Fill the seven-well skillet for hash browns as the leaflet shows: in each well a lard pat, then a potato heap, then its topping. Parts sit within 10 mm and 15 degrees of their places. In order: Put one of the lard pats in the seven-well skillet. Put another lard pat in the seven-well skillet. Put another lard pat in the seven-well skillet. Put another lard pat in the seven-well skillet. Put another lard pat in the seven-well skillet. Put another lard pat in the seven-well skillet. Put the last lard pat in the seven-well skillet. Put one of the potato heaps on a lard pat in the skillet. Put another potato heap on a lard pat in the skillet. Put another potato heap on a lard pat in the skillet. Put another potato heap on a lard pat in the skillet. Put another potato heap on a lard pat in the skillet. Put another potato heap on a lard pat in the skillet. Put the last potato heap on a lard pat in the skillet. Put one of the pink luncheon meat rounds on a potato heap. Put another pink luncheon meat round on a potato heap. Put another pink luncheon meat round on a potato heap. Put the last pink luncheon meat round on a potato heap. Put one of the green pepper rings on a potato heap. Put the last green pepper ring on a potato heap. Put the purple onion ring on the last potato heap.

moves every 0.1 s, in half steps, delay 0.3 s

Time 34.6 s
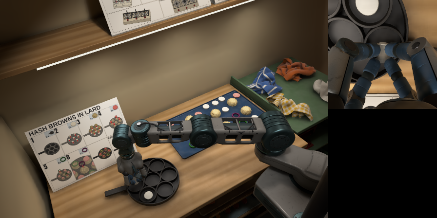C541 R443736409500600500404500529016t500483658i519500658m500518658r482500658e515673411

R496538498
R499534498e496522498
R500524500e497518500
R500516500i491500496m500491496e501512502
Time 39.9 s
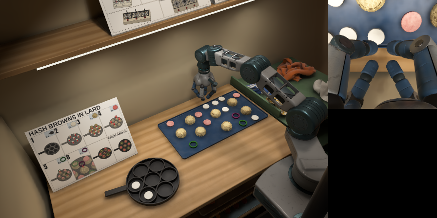C541 R531731533500600500404500529027t500477658i523500658m500523657r477500658e577656478

R503548500
R500530500500500500500e500518503
R500516500e501514502
R500506500
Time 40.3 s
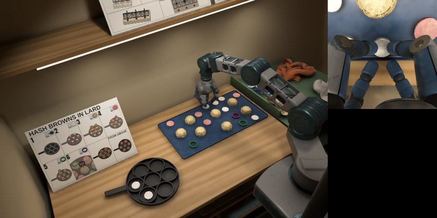C541 R534743533500600500404500529027t500477658i523500658m500523657r477500658e579660479

hold
hold
Rt500505500i495500500m500495500r505500500
hold
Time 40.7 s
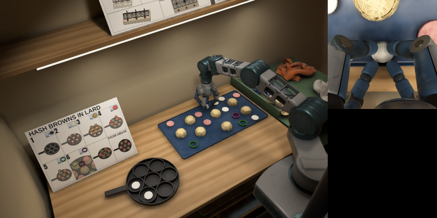C541 R534746533500600500404500529027t500477658i523500658m500523657r477500658e579662480

Rt500506500i494500500m500495500r505500500
Rt500506500i494500500m500495500r505500500
Rt500501500i499500500m500499500r503500500
Rt500504498i495500497m500495498r505500498
Rt500506496i491500495m500492495r508500495
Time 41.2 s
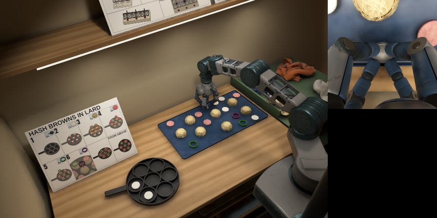C541 R534746533500600500404500529018t500482658i518500658m500519657r482500658e579662480

Rt500505497i492500496m500493496r507500496
Rt500504498i493500497m500494497r506500497
hold
hold
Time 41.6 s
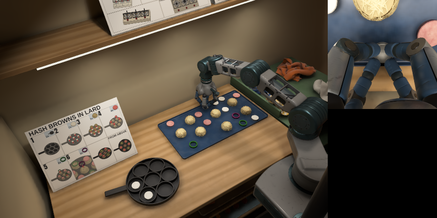C541 R534746533500600500404500529017t500482658i518500658m500518658r482500658e579662480

R500492500
R500480500
R497462492
R490450480
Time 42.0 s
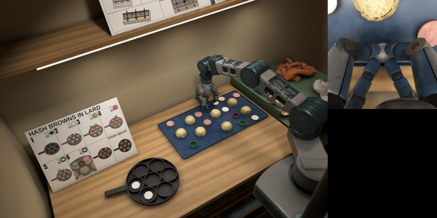C541 R534746533500600500404500529017t500483658i518500658m500519658r482500658e579662480

R479448451
R467456423
R458470404
R456484401t500505498m500493497r507500497e494472450
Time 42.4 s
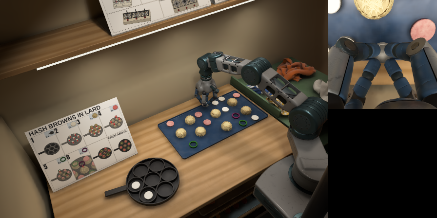C541 R533739531500600500404500529017t500483658i518500658m500518658r482500658e579658478

R455494400i492500496m500492496e490484453
R455498397t500505497i491500496r508500496e486484453
R455500397
R453500398
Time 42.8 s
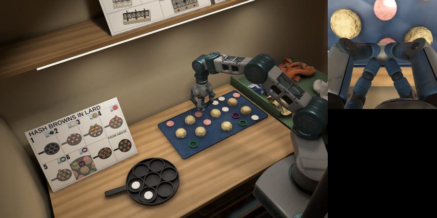C541 R524732513500600501404500529017t500483658i518500658m500519658r482500658e579649468

R453500398
R453500398
R455500397
R456498398
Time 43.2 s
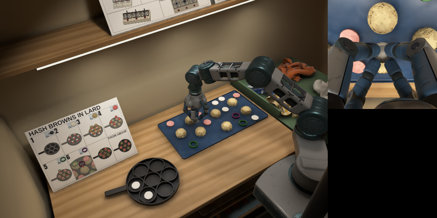C541 R515732491500600500404500530017t500482657i518500658m500518658r482500657e575645457

R453500398
R453500398e470506458
R455500397
R456500398
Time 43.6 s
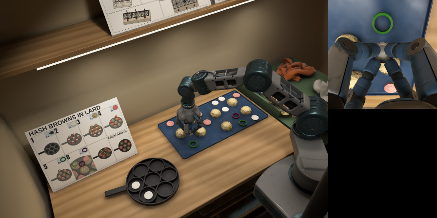C541 R505732468500600500404500530017t500482657i518500658m500519658r482500657e570643447

R455500400
R453500398
R455500397
R456500398
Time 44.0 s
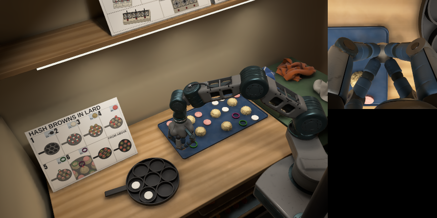C541 R495732446500600500404500530017t500482657i518500658m500519658r482500657e563644438

R455500400e459518453
R456502401t500505498i493500496m500493497r507500497e459526453
R462508414i492500496m500492497
R470514431i493500496m500493497
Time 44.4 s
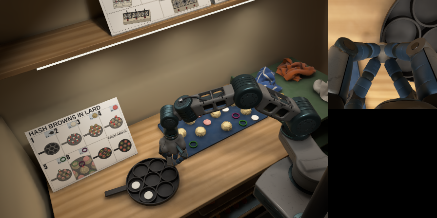C541 R485732424500600500404500530017t500482657i518500658m500519658r482500657e554645428

R480518455
R488516474
R496508491i492500497
hold
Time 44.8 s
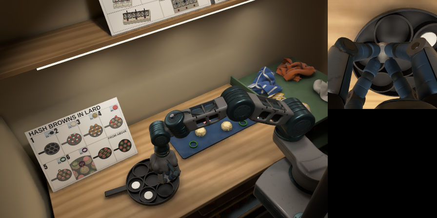C541 R477734406500600500404500529017t500482657i518500658m500518658r482500658e545650419

R500500500
Rt500504498i493500497m500494497r506500497
R500502497i494500497
R499516496
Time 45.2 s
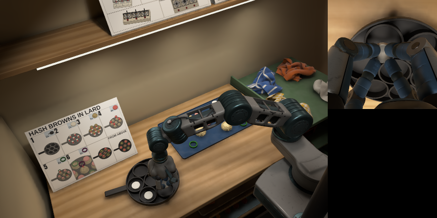C541 R475736402500600500404500530017t500482657i518500658m500518658r482500658e543652417

R498530494
R498536494
R500534497
R500526500
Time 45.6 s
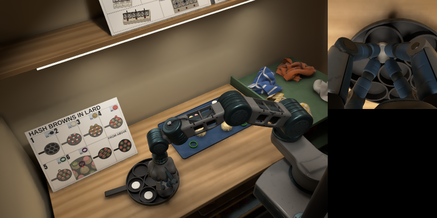C541 R475739402500600500404500529017t500482657i518500658m500519658r482500657e543652417

R501516502
Rt500502499i496500498m500496498r503500498
Rt500499500i500500499m500500499r500500499
Rt500497500i503500500m500502500r497500500
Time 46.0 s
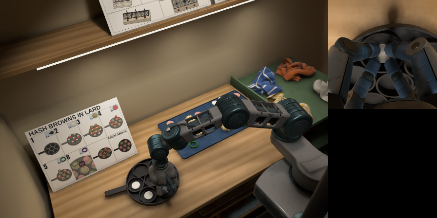C541 R475745401500600500404500529017t500482657i518500658m500519658r482500657e542655416

Rt500497500
hold
hold
Rm500501500
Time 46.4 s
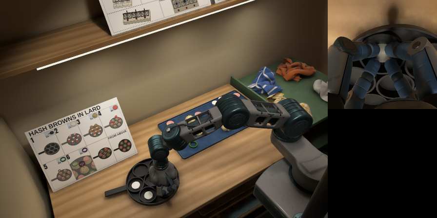C541 R475745401500600500404500529020t500481657i519500657m500519657r481500657e542656416

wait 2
R500488500
R500474500t500498500i502500500m500502500r498500500
R502454503
R508438511
R523432535
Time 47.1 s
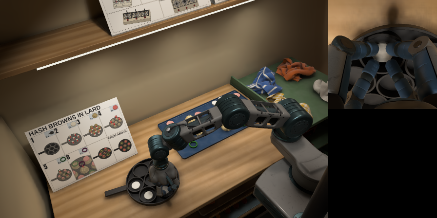C541 R475745401500600500404500529023t500479657i521500658m500521657r479500657e542655416

R539438558502498499500e547462530
R551452574e558470539
R557470582499498498500
R558484587499498498500
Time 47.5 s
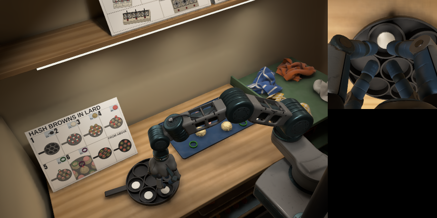C541 R477733404499600500404500529026t500477657i523500658m500523657r478500657e546649418

R559494588
R560498587500498500500
R562500589500498500500
R559500588500496497500
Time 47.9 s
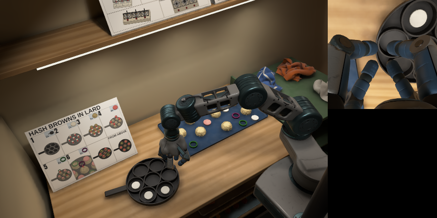C541 R489725422499600500404500528026t500477657i523500658m500523657r477500657e559642427

R556500588
R559500588
R562498589500498500500e548492532
R559500588e547496530
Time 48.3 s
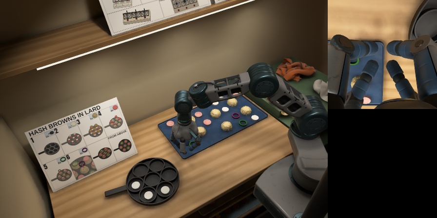C541 R502725440500600500403500526026t500477657i523500658m500523657r477500657e570638435

R559500588500498500500e542496531
R559500588e538496532
R559500588502498499500e534498530
R557500589502498499500e534502530
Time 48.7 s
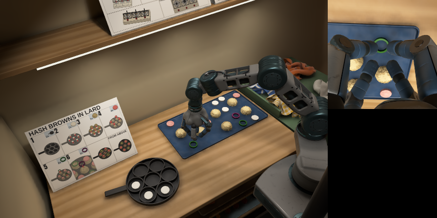C541 R515725459500600500403500524026t500477657i523500658m500523657r477500657e580636442

R556500588500498500500
R559500588500498500500
R559500588
R556500588502498499500
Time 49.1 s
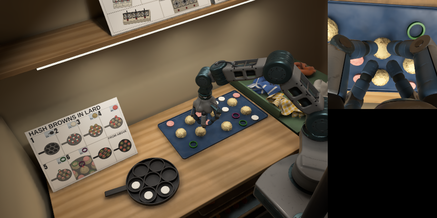C541 R527725479500600500403500523026t500477657i523500658m500523657r477500657e588635449

R556500588
R557500589500498500500
R558502587500498500500
R551506577e519524536
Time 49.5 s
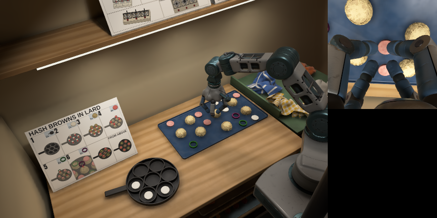C541 R540725498500600500402500521026t500477657i523500658m500523657r477500657e594636457

R539512561
R528514542502498499500
R514512527
R507508513
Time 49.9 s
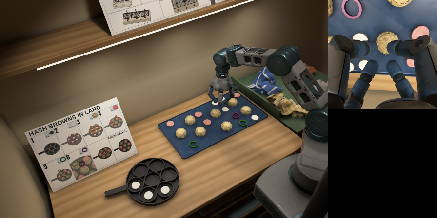C541 R551726516500600499402500520026t500477657i523500658m500523657r477500657e599640465

hold
hold
hold
hold
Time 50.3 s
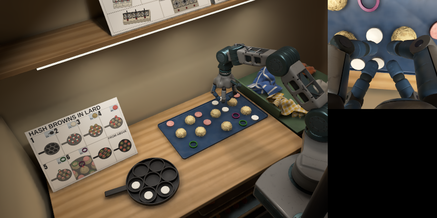C541 R556728522500600500402500519026t500477657i523500658m500523657r477500657e599643469

hold
R511518505
R519536509
R519554509
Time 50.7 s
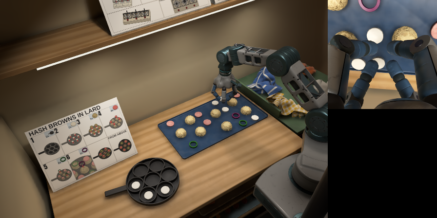C541 R556728522500600500402500519026t500477657i523500658m500523657r477500657e599643469

R514562505
R507558503
R504548502
R500530500
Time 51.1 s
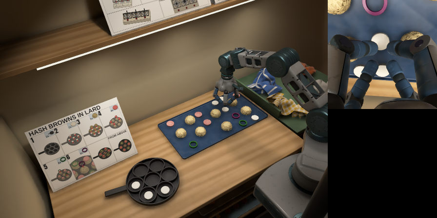C541 R559737524500600500402500519026t500477657i523500658m500523657r477500657e600645470

R500516500
hold
R500502500
hold
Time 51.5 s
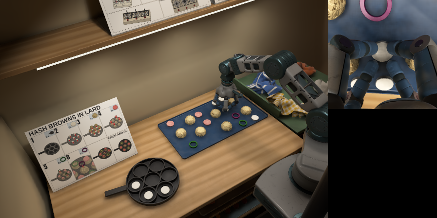C541 R560746524500600500402500519026t500477657i523500658m500523657r477500657e599649473

Rt500504500i494500500m500495500r505500500
hold
Rt500504500i494500500m500495500r505500500
Rt500505500i494500499m500495500r505500500
Rt500499500i497500500m500495500r500500499
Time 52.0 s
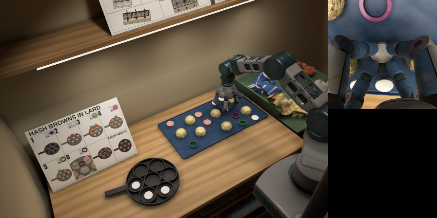C541 R560746524500600500402500519023t500479657i520500658m500521657r479500658e599649473

Rt500501499i497500498m500498499r503500498
Rt500504497i492500496m500494496r508500496
Rt500506497i491500495m500492495r510500496
hold
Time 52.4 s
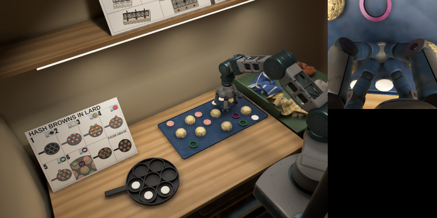C541 R560746524500600500402500519017t500481658i517500659m500517658r481500658e599649473

hold
R500492500
R499480498t500506498
R494462495
R484450485
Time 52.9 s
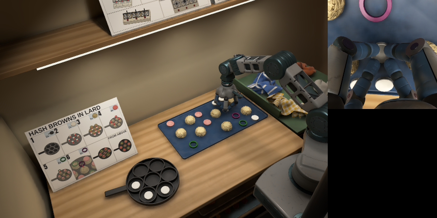C541 R560746524500600500402500519018t500481657i517500658m500517657r481500658e599649473

R461450466e491480474
R437458447e478486469
R426472435
R421484431
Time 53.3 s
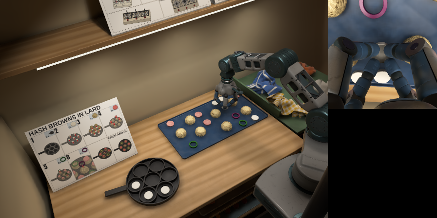C541 R558739523500600500402500519017t500481658i517500658m500517657r481500658e599646471

R420494430
R419498433
R419500433498500501500
R421500431
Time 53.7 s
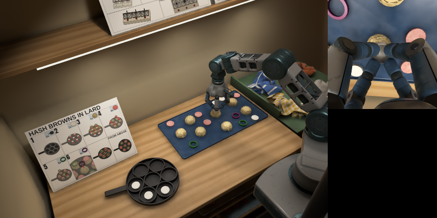C541 R543733510500600501402500519017t500481658i517500658m500517657r481500658e593643464

R421500431e451508476
R420500430e450512475
R421500431e450512475
R419498433e445514475
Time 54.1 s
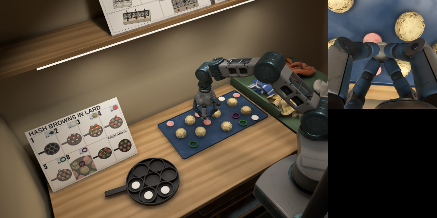C541 R526732495500600500402500519017t500481658i517500658m500517657r481500658e583642459

R421500431
R420500430
R421500431
R419500433
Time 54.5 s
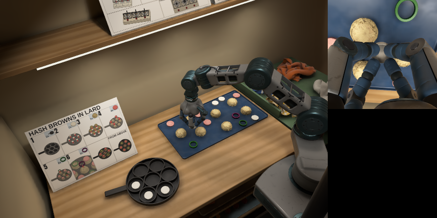C541 R509732480500600500402500519017t500481658i517500658m500517657r481500658e571645453

R419502433
R420500430e437526467
R421500431e438530466
R421500431e436526462
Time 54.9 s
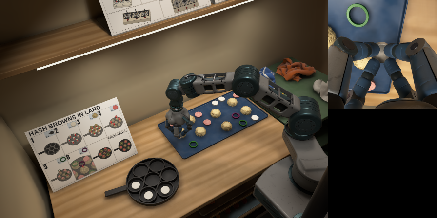C541 R491732465500600500402500519017t500481658i517500658m500517657r481500658e558648447

R421500431e432528460
R420500430e431530456
R421502431e429532453
R422504433e429534450
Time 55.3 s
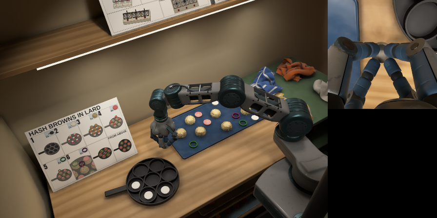C541 R474732451500600499402500519017t500481658i517500658m500517657r481500658e544654440

R431508442e436536452
R445514451
R464516467
R476514480
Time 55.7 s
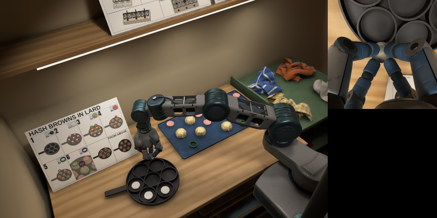C541 R457733436501600499402501519017t500481658i517500658m500517657r481500658e528661430

R490508493
hold
hold
hold
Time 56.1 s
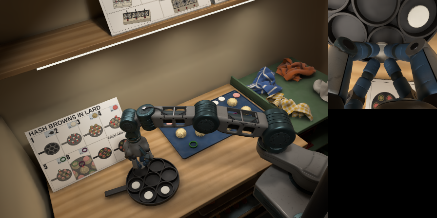C541 R448736428500600499402500519017t500481658i517500658m500517657r481500658e520667423

R495516496
R492530496
R495538496
R500536500
